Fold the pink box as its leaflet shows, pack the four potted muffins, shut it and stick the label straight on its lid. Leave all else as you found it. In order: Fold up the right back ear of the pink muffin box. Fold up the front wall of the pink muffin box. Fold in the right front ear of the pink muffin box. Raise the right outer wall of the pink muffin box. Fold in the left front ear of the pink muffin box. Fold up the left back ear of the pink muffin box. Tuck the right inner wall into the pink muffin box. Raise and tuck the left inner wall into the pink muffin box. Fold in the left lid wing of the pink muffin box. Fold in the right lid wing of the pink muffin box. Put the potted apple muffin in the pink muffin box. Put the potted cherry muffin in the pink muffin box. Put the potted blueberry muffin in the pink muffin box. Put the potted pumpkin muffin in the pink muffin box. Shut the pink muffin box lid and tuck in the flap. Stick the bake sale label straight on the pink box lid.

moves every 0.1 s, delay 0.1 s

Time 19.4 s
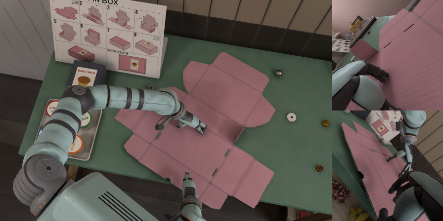C568 R513830307501598518506482598020t512518589i514564592m505537563e547794212 L519831364501600500403501524075t512504605i518415606m504419605e431759363

R501511503t501497501e501500502
R504504508
R508501513
R513499519
R512490519
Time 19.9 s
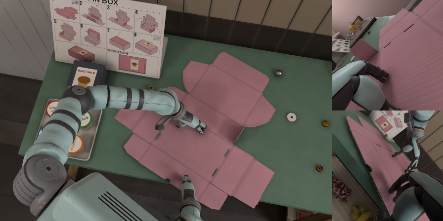C568 R515834310501598518506482598023t514515591i514563591m505537563e549794216 L519831364501600500403501524075t512504605i518415606m503419605e431759363

R509479515i499501501
R507473513
R509474515
R511478519t498502499e511495519
R513482521t497503498e512494521
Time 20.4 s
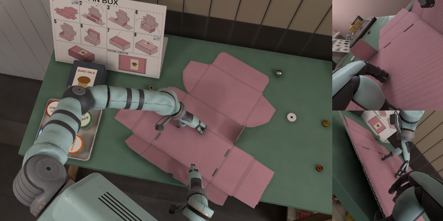C568 R521823318501598518506482598025t515513592i513564592m505537563e554793224 L519831364501600500403501524075t512504605i518415606m503419605e431759363

R515486523e510494521
R515491525e509494521
R516496526e509493521
R516501525e508493519
R516506524t498504498e507494517
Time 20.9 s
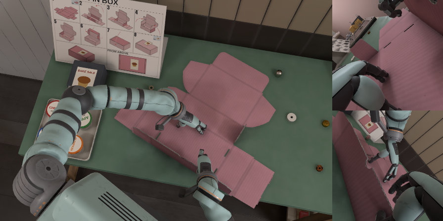C568 R528819330501598518506482598024t514514591i513564592m505537563e559789234 L519831364501600500403501524075t512504605i518415606m503419605e431759362

R515510523e505495516
R511509517e503497511
R505504509e501498505
R502501503500501500500t499501500
hold
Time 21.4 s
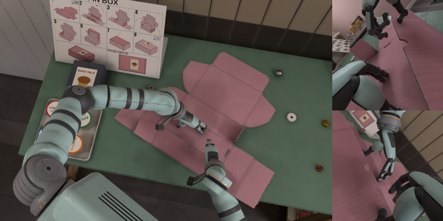C568 R533822337501598518507482598022t514516589i513564592m505537563e560788239 L519831364501600500403501524075t512504605i518415606m504419605e431759362

Rt498500501
R497497498
R492492490500499500500
R489490484t498499501
R487492481t499499501
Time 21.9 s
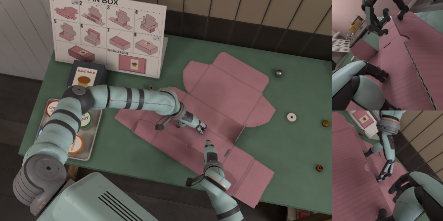C568 R531820334501598518507482598021t513517590i513564592m505537563e559789236 L519831365501600500403501524075t513504605i518415606m504419605e431759363

R497497474500499500500
R515503465499497500500t500499501
R530505463499495500500
R538505467500493500500e535468461
R534503477503492500500
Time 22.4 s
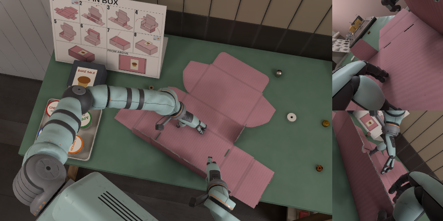C568 R536820319501598518502482598023t512515591i513564592m505537563e565785221 L519831365501600500403501524075t512504605i518415606m504419605e431759363

R523499491507492501500t501500500
R513497506507490501500
R506496518503487500500
R501496524500485500500t500500499
R496495526499484500500t500501499
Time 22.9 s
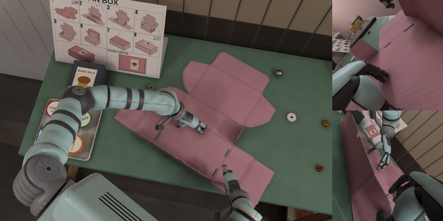C568 R547820316496596526484474595024t514514591i513564592m505537563e578771215 L519831364501600500403501524075t512504605i518415606m503419605e430759362

R490495525499484500500
R485495523500484500500
R480495518500484500500 L496512500
R476495512499485500500t500501499
R473496506499485500500
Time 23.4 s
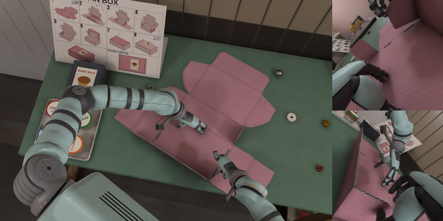C568 R540817328488597523454474585024t513514590i513564592m505537563e587757239 L519831365502600500403502524075t513505605i518415606m504419605e430759362

R470497502500485501500
R469500498500486501500t501501500
R470503493499486500500t502501500
R471506490499485500500
R475508490500486500500
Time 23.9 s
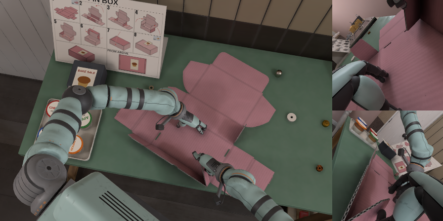C568 R523818327482597519432474569023t514515590i513564592m505537563e586752250 L519831365502600500403502524075t513505605i518415606m504419605e430759362

R483506493500490500500
R493502497
hold
R499499501t501500501
hold
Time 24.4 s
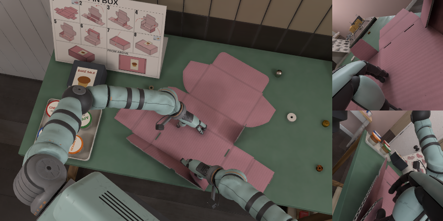C568 R518820324480597517425474560023t515515590i513564592m505537563e585753253 L519831365502600500403502524075t513505605i518415606m504419605e430759363

hold
hold
R510495506500507500500
R521490511500514500500
R527489508500516500500t499500500
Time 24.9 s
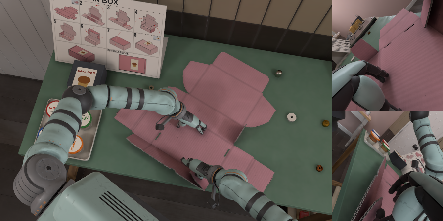C568 R521818325481597518429474566023t516515591i513564592m505537563e586752250 L519831365502600500403502524075t513505605i518415606m504419605e431759362

R528491504500517500500
R527494499500516500500
R523497495500514500500t499500500
R518499494500511500500
R514497494501509500500
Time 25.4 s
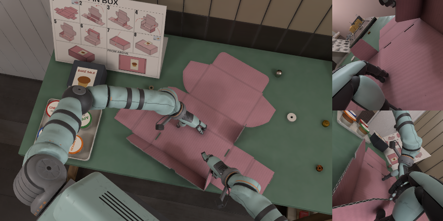C568 R534815326486597522449474582023t515515591i513564592m505537563e587756238 L519831365502600500403502524075t513505605i518415606m504419605e430759362

R513486491503508502500
R516478488506508503500
R527489489503506501500
R539505492498504499500
R544513493495504499500
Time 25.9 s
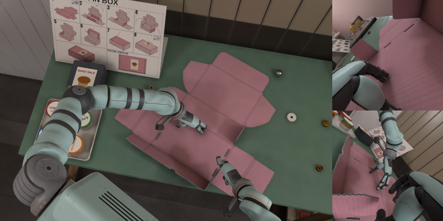C568 R545809320488595529463468587023t514516591i513564592m505537563e589755224 L519831365502600500403502524075t512504605i518415606m504419605e431759362

R543514493495504499500
R537512495496503498500
R530509496497502498500
R525508497497502499500e506462527
R531510496496503499500e504454541
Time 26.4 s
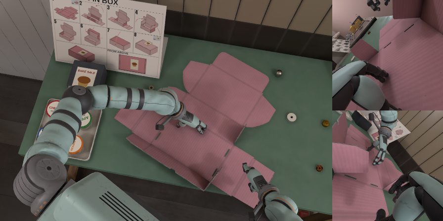C568 R568817315491597523468476592023t514516591i513564592m505537563e595734231 L519831365502600500403502524075t513505605i518415606m504419605e430759362

R540513493495504498500e499462541
R536521493495503498500e497488529
R524533495496502498500e496514520
R512534498e495522516
R503524500e496519509
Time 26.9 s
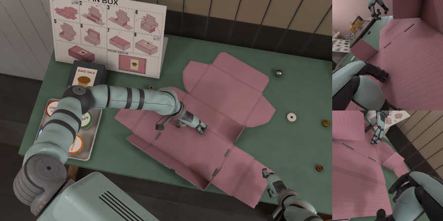C568 R584827312495598518472482594023t514516591i513564592m505537563e594728245 L519831365502600500403502524075t513505605i518415606m504419605e430759363

R497513502 L495511499
R495506502
R494501503
R490501506
R490500506
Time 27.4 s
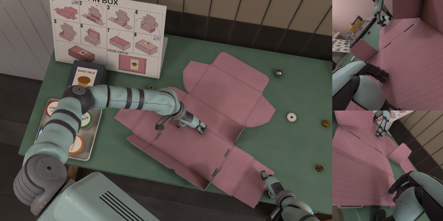C568 R583834313495598517472483594023t513515590i513564592m505537563e592734247 L519831364502600500403502524075t512504605i518415606m504419605e430759363

R494499503t500499501
R496493503
R495484503t503500500
R493478504
R491476506t504502499
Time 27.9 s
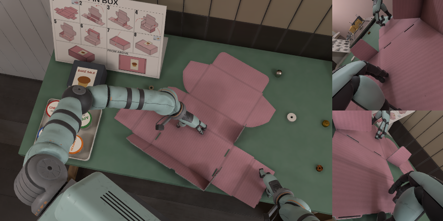C568 R582830314496599517472483594025t511513591i513564592m505537563e593730245 L519831364502600500403502524075t512505605i518415606m504419605e430759363

R488477508t505502499
R486479509t505503499
R492486505t506503499
R503495497t506504499
R511506493t503502499
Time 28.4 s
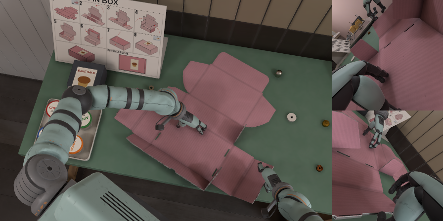C568 R579821316495598517472483594023t515515590i513564592m505537563e594725242 L519831364502600500403502524075t512504605i518415606m504419605e430759363

R512516492t498500500
R511521493
R511523493
R507520495
R501515499
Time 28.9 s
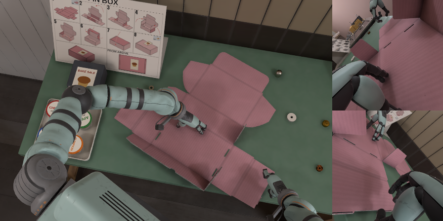C568 R585831312495598517472482594023t514515590i513564592m505537563e593731246 L519831365502600500403502524075t512504605i518415606m504419605e430759363

R496509503
R493503505e498504506
R489500507e499502504
R484498511e499505501
R485489509e501499497
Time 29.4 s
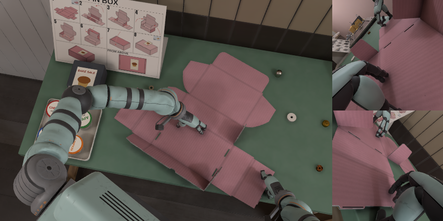C568 R582834314495598517472483594023t513515590i513564592m505537563e592734248 L519831364502600500403502524075t512504605i518415606m504419605e430759363

R489476506501498501500e503486493
R489469506501497501500e504481493
R487469507501497501500t504502499e503481494 L496511499
R486471507501498501500t505502500e502483495 L496512500
R486472506501498500500t505502500e501483496
